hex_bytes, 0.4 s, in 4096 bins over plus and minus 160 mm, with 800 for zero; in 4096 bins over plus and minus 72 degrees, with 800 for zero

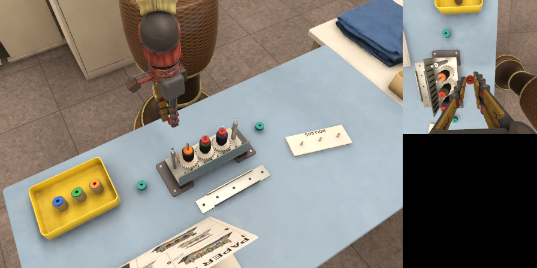R -83 685 526, 0 100 -1, -51 1 86, 19. Base. Camera 817, 0 82 57, 100 0 0

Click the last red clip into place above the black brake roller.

7FC4A16C9800800800E92800800800
